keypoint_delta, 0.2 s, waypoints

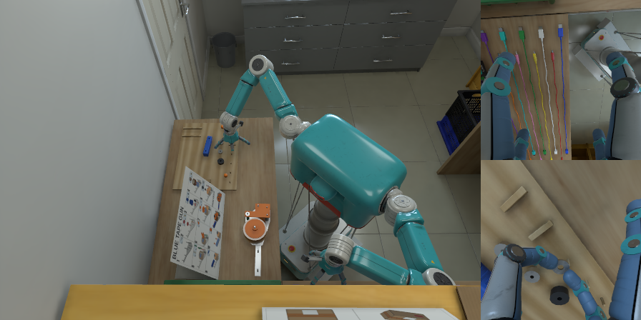R -119 1422 1029, 0 100 0, 10 0 -99, 14, tips 0 -14 111, 90 0 114, 0 13 111, -88 0 115. L 239 1171 309, 0 100 0, -66 0 75, 126, tips 0 73 123, 73 0 123, 0 -73 123, -73 0 123. Camera 1476, -4 83 55, 100 5 0

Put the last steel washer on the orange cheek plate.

R505491448503500487498500514t500503498i497500502m500495497r502500501 L500500500500500500499500500
